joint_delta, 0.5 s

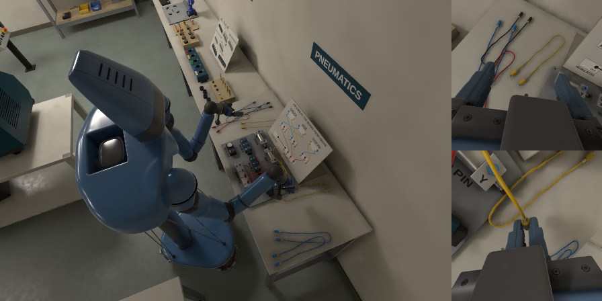R joints -7 17 108 -12 -102 -60, 590 -201 893, 40 -15 -91, 79 -44 42, 11. L joints 20 5 140 0 -95 0, 504 371 1018, 72 26 -64, 34 -94 0, 94. Torso joints 616. Base. Camera 175 -661 2134, 12 56 -82, 93 -34 -10

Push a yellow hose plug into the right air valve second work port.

R517365670641608732489 B500500500
